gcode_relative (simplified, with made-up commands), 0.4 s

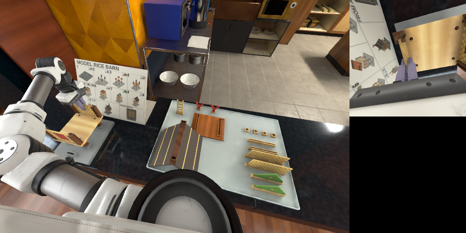R 628 518 147, 1 0 -100, -100 9 -1, 4. Base. Head 8 52. Camera 244 10 650, 61 9 -79, 14 -99 0

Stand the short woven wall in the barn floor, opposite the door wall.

G91 G1 X-0.2 Y0.8 Z0.4 A0.2 B0.0 C0.0 S24.0
